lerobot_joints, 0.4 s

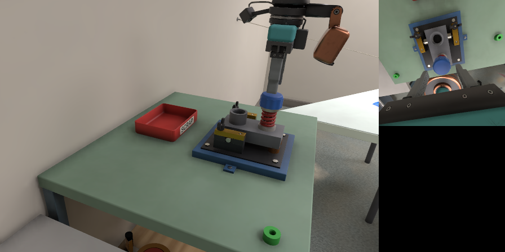R joints -4 3 90 0 87 168, 687 41 1025, 0 0 -100, 28 -96 0, 66. Camera 467 611 1190, 56 -71 -43, -77 -63 4
{"j1.pos": -3.7, "j2.pos": 2.8, "j3.pos": 89.8, "j4.pos": 0.0, "j5.pos": 87.3, "j6.pos": 167.8, "grip.pos": 60}

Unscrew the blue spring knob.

{"j1.pos": -3.8, "j2.pos": 2.8, "j3.pos": 93.7, "j4.pos": 0.0, "j5.pos": 83.4, "j6.pos": 167.8, "grip.pos": 60}
